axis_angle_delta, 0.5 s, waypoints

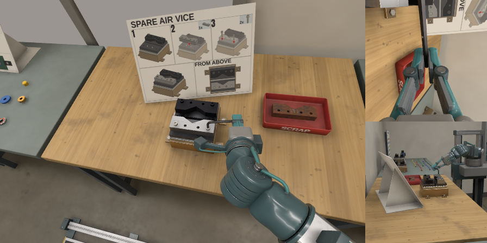R 594 -493 141, 11 -87 -49, 9 -48 87, 5. Base. Camera 610 -182 638, 23 -48 -84, -96 -24 -12

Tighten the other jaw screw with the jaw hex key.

position: 0.0 -0.1 0.0; rotation: 0.05 0.09 0.99 1.5; gripper: 0.0
base: 0.0 0.0 0.0
